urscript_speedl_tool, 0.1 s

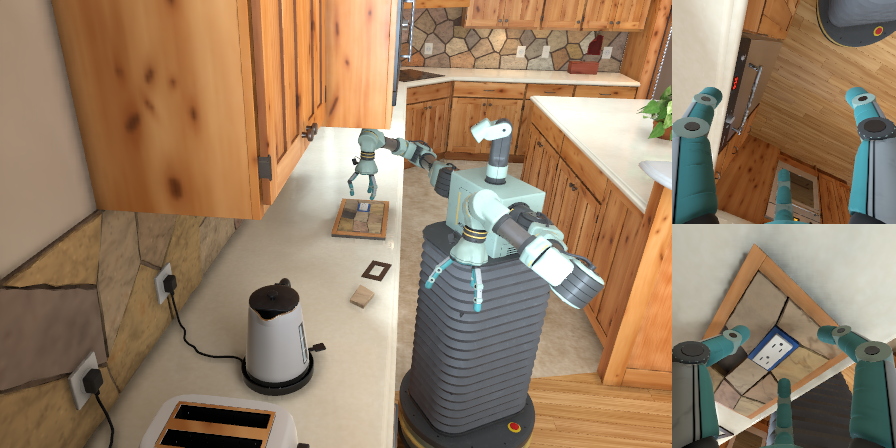R 127 815 1973, -5 100 -7, 100 5 4, 86, tips 0 -51 147, 44 25 146, -44 26 147. L 335 743 1124, -14 98 -12, 66 18 73, 142, tips 0 82 147, 71 -41 147, -71 -41 147. Base. Camera 891, 0 44 90, 100 -1 0

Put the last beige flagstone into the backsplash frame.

speedl(in_tool([-0.188, -0.068, -0.005, 0.27, 0.23, -0.03]), a=5) # right
rq_move(100) # right
set_thumb([0.000, 0.000, 0.000]) # right
set_index([0.000, 0.000, 0.000]) # right
set_middle([0.000, 0.000, 0.000]) # right
speedl(in_tool([0.000, 0.000, 0.000, 0.00, 0.00, 0.00]), a=5) # left
rq_move(0) # left
set_thumb([0.000, 0.000, 0.000]) # left
set_index([0.000, 0.000, 0.000]) # left
set_middle([0.000, 0.000, 0.000]) # left
set_base([0.000, 0.000, 0.00])
